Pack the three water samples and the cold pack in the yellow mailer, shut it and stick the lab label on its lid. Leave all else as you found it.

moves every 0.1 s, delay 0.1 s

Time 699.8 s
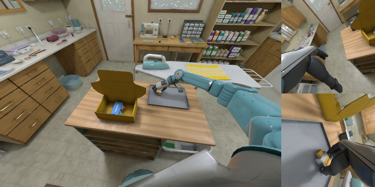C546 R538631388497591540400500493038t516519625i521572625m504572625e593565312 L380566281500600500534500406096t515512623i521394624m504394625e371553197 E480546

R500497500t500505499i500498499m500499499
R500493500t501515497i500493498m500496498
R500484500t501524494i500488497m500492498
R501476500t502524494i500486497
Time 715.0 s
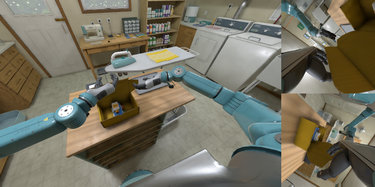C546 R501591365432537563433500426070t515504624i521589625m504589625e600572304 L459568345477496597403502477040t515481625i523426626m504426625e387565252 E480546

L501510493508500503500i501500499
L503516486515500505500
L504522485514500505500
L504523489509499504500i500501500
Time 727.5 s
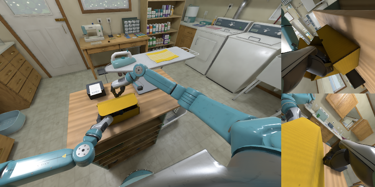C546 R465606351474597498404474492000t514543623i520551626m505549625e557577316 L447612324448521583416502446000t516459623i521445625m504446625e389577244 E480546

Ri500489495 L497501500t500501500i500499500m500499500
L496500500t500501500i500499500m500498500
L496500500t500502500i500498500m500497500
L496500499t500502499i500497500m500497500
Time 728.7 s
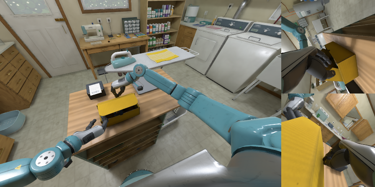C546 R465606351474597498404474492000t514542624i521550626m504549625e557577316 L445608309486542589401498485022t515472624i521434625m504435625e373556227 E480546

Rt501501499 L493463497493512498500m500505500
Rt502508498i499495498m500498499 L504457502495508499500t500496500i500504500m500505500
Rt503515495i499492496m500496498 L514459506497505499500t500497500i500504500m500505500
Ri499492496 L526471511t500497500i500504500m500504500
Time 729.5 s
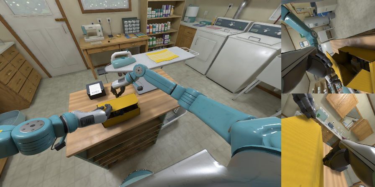C546 R465606351474597498404474492000t513542623i521547624m504549624e557577316 L465589316499550587400500498001t515462624i521444625m504447625e379537249 E480546

L537506515t500496500i500505500
R499500501 L520514507t500496500
R498499501t503509497i499496498m501498499 L506520501501500500500t500498499i500501499m500501499
R498500500t502501500i500501501m500500501 L499521500504500500500t501493498i500504499m500502499
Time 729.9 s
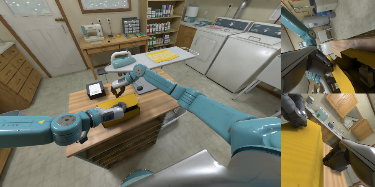C546 R465606351474597498404474492000t513542623i521547624m504549624e557577316 L475594320498550587400500498000t515459625i521448625m504450625e387542259 E480546

L498520502507501500500t501496498i500502499
R501501499i501502500 L497518505508500500500m500501500
R501501499t501502499 L496516507508500500500t501496499i500502499
L496514509508500500500t502490497i499506498m500503499
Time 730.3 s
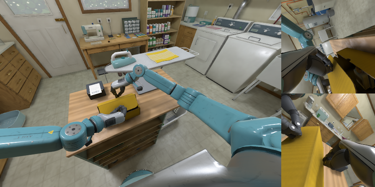C546 R465606351474597498404474492000t513540624i522548625m504549625e557577316 L474601322499540592400500499000t514458624i521448625m504450625e387555256 E480546

R500501500t501502499 L495512509508500500500t502485495i499510496m500505498
R500502499t502503499i500501500m501500499 L495511509508500500500e501518492
Rt502508498i500498499m501498499 L495511509507500500500e502517493
R501502499t503512496i499495497m501497498 L495510509506500500500t503488495
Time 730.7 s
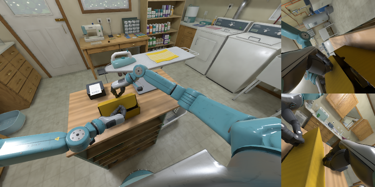C546 R465607351474597498404474492000t513540623i522548625m504549625e557577316 L473605325499530595400500499000t514455623i521448625m503451625e387563253 E480546

R501502498t503514495i499494497m500496498 L495508508504500501500
Rt503514495i499493497 L496505507t502497499i500504499m501501499
R501502499t504514495i499493496 L496503506501499500500
Lt502490496i499508496m501503498
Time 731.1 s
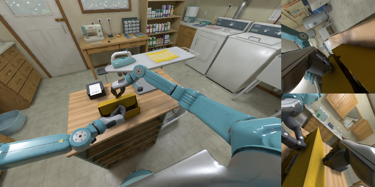C546 R465606350474596498404474492000t513542623i522547624m504549625e557578316 L472607327499526597400500499000t515456623i522448626m504451625e388567251 E480546

Lt502487495i498511495m500504498
hold
Li499510496
Rt504512496i498494497
Rt502503499i499500500m500499500 Li499510496
Rt502501500i500502501m500501500
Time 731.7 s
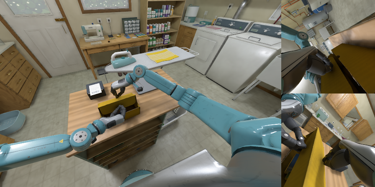C546 R465606350474596498404474492000t513542623i521547624m504549625e558578316 L472608327499526597400500499000t514455623i522449625m503450625e388567251 E480546

Rt502501500
Rt503507498i500498499m500498499 L498501502
R502503499t503513495i499493497m500495498 L501503501t502495498i500505498m501502499
R504504498t503514495i499492496 L504505498t501501500i501501500m501500501
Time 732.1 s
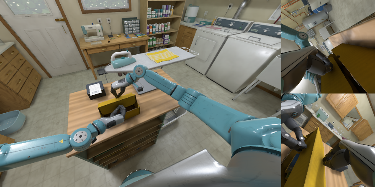C546 R465606350474596498404474492000t513542623i522549625m504550625e558578316 L472608327499526597400500499000t514455623i521448625m503451624e388567251 E480546

R505505497 L504506497t501499499i500503499m501501500
R504505497t503512496i498490496 L503506497t502492497i499507497m500503499
R503506496i498490496 L502505497t502487495i499510496m500505498
R502507496 L501504498i499510496
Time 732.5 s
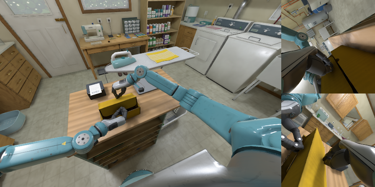C546 R466607349474596498404473492000t513545623i522550625m503550625e560578315 L474610325499526597400500499000t514456623i521449625m504451625e389570251 E480546

R502507497m501495497 L500503498m501504498
R502508496t503504499i499495498m501498499 L500502498
R502508496t502498500i500499499m501500499 L501502497
R502508496 L501502496i498509496
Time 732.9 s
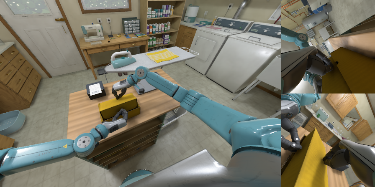C546 R467608349473596498404473492000t513544623i521550625m504550625e560579314 L474612323499526597400500499000t514455623i522449625m505451625e389571250 E480546

R502509495t502501499i500497499m500498499 L497495492500499500500t502495498i499504498m500499499
R502510495t503507497i499493497m500496498 L491485488500498498500t501508501i500492500m499487502
R502510496t503512496i499490496m500494498 L480476499499494492500t501519502i500484501m500484501
R502510496t504512496i498489496 L469473516498489485500t500520502i499486501e486492484
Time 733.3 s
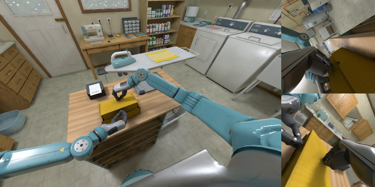C546 R467610347473596498404473492000t513544622i522550625m503550625e561580313 L472608320497526596400503496000t515458623i522445625m504444626e386569246 E480546

R502510497i498490496m501495498 L466476524498486481500i499488500m500490499e491498486
R501510497 L470482524498485480500
R501510498 L472489524497482477500
R501510498m501495497 L472493526496479473500i500499500
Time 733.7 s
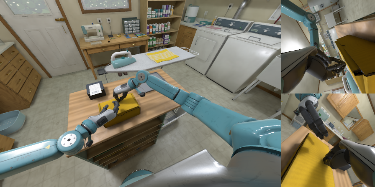C546 R468613346474596498404474492000t512546622i521550625m504550626e562582313 L458599329485533593408529475029t515475625i521431625m504432625e383571241 E480546

L471498529496477471500
L470502530497477470500e514519503
R502496499 L469506531497477470500e516517507
R505485498 L470508531497477470500e518517510
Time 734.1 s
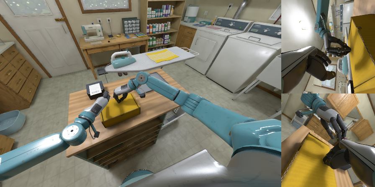C546 R468614346474596498404474492000t513545622i521550625m504551625e562582313 L445599341473548584441561446030t515476625i521431625m504431625e389578242 E480546

R514481499500502501500t503503498i500497498m500501499 L473509529496477471500
R525487499500506501500t503488501i500512501m500509500 L475509527496478471500
R535494497499508501500t503478502i501523501m500519500 L476510525496478471500
R540497497499509502500t502475503m500516501 L477511524496478472500
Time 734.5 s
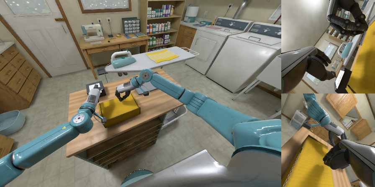C546 R476608345473596500404473497000t514541622i521555625m504555625e573581311 L433603353472565571493572431030t515476625i521431625m504431625e398585247 E480546

R542499497500509502500t500483501i500515499m500515500e546498485 L482516522497484479500
R542499497500509502500 L487520518499491489500
R542499497500509502500m500505500 L493514511500496496500e508500507
R540499496500508502500i500501500 L498505504e502498504
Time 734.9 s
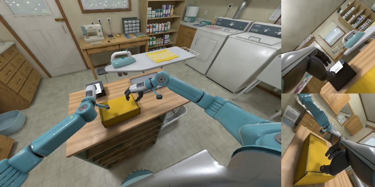C546 R494607344470595503405470510038t515520624i521574625m504573625e593580303 L426611361477574563525567430030t515476625i521431625m504431625e404587252 E480546

R526500497500505501500 L500500501500500500500e500499501
R510501499
hold
hold
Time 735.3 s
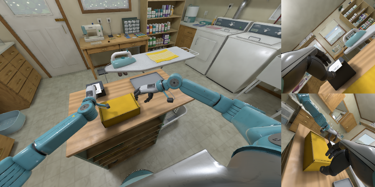C546 R503607343469595506406469516040t515520624i521574625m504574625e599578300 L425611362477574563526567431030t515476625i521431625m504431625e404587252 E480546

hold
Rt512505501i500510501m500504501
Rt539524494i502528498m500521503
Rt552546479i504550486m500544499
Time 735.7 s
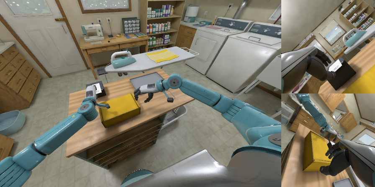C546 R503607343470595506406469516041t521522625i521580626m504576626e599578300 L425611362477574563526567431030t515476625i521431625m504431625e404587252 E480546

Rt540562462i505556474m500561486
Rt505565454i504540476m501556476
Rt488545466m501530483
Rt487522483i501506493m500511491
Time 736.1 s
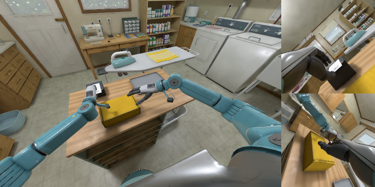C546 R503607343470595505406469516036t569590584i526639602m504643612e599578300 L425611362477574563526567431030t515476625i521431625m504431625e404587252 E480546

Rt492508494i500503496m500507493
Rt496503499 L500501500
Rt497501501 L498508500
Rt498500501 L496515501
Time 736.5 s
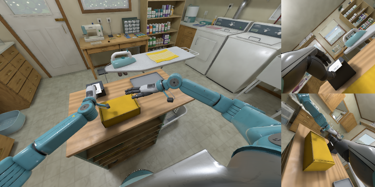C546 R503607343470595506406469516028t557604573i527643597m504652603e599578300 L425612362477574563526567431030t515476625i521431625m504431625e405587252 E480546

Rt501499501 L495516504
Rt501500500 L494512507
Rt499500500 L493507511
Rt499500500 L493503513t500496500i500503500m500502500
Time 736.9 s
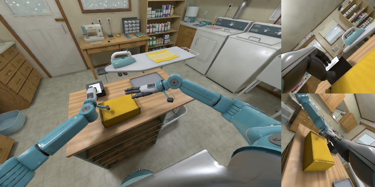C546 R503607343470595506406469516029t557603574i527643597m504653602e599578300 L423618364477574563526567430030t515476625i521431625m504431625e407588253 E480546

Rt499500500 L495500510t500493500i500505500m500505500
Rt501500500 L498499505i500505500
Rt498501500 L500499502t500494500i500506500m500505500
Rt499501500 Lt500494500i500506500m500505500
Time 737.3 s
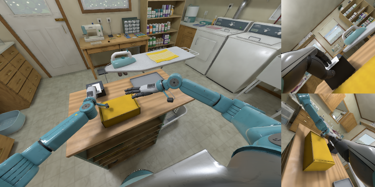C546 R503607343470595506406469516029t557604574i527643597m504653602e599578300 L421618368477574563526567430019t515470625i521435626m504435625e408587255 E480546

L499499501t500495500i500506500m500505500
Lt500494500i500506500m500505500
Rt501499500 L500499500t500494500i500506500m500499500
L500499500t500496499i500502500m500501500
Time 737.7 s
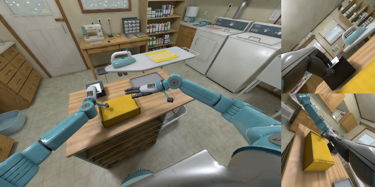C546 R503607343470595506406469516029t555604574i527643597m504653602e599578300 L421617368477574563526567431010t515466625i521442626m504440626e408587255 E480546

Rt500499500 Lt501493497i500504498m500501499
Rt500501500 L499500501t501492497i500505497m500503499
L499499500t501491497i500508497m500504499
L500499500
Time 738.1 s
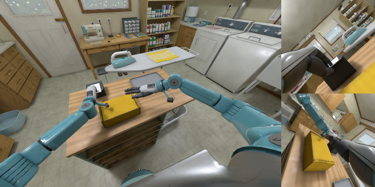C546 R503607343470595506406469516029t556604574i527643597m504653602e599578300 L421617368477574563526567431004t515461624i521443625m504441625e408587255 E480546

L500499500t501493498i499509497m500503499
L500499500t501493498i499509497m500503499
L500497500t501493498i499510497m500503499
L500494501t501492497i499510496
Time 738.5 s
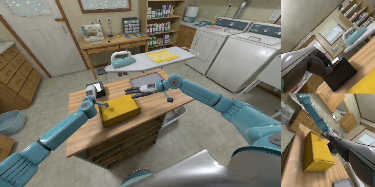C546 R503607343470595505406469516029t556604574i527643597m504653602e599578300 L421616368477574563526567431000t515458623i521444625m504443624e407587255 E480546

L500491501i499510496m500503499
L500487501e495492503
L499483502
L499481502t500493498i500507498
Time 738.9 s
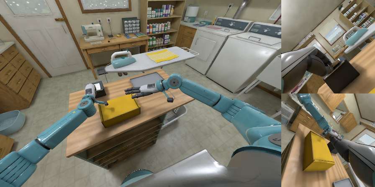C546 R503607343470595506406469516029t556604574i527643597m504653602e599578300 L421612369477574563526567431000t515458623i521447624m504445624e406584256 E480546

L500479500
L500476499
L501475497t501492497m500503498
L502475495
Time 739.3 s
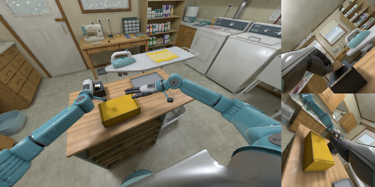C546 R503607343470595505406469516029t556604574i527643597m504653602e599578300 L421602369477574563526567431000t515458623i521447625m504445624e403581256 E480546

L503478493
L504482493e493493500
L502489496
hold
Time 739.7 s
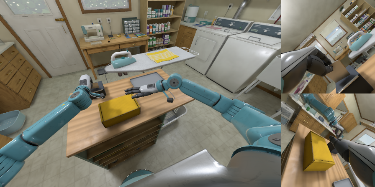C546 R503607343470595505406469516029t556604574i527643597m504653602e599578300 L422593366477574563526567431000t515458623i521447625m504445624e400579256 E480546

L500500500
hold
L501500499500501500500
L509497494502511499500
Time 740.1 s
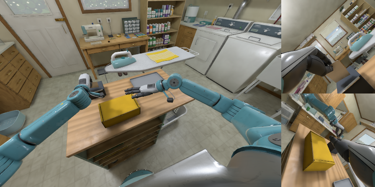C546 R503607343470595505406469516029t556604574i527643597m504653602e599578300 L422593366477574563526567430000t515458623i521447625m504445624e400579256 E480546

L517494487504523498500
L521492482505529498500
L523491482505531497500
L525492483505531497500
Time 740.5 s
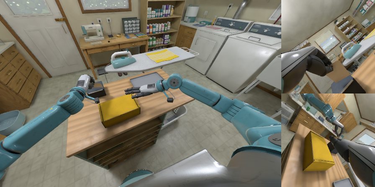C546 R503607343470595506406469516029t556604574i527643597m504653602e599578300 L430590361500571571504571429000t515458623i521447625m504445624e390576247 E480546

L525493483505531497500
L525495482505531497500t500492498i499507497m501503499
L524497483505531497500
L524500484505531497500
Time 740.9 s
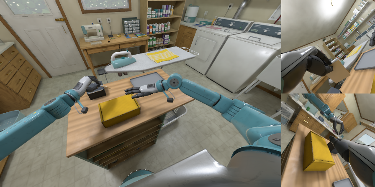C546 R503607343470595506406469516029t556604574i527643597m504653602e599578300 L442588353535565568477576439000t515458623i521447625m504445624e385571243 E480546

L525502485505531497500e504497511
L526505485505531497500t500492497i499508497m500504498e511501517
L526508485505531497500
L527509485505531497500
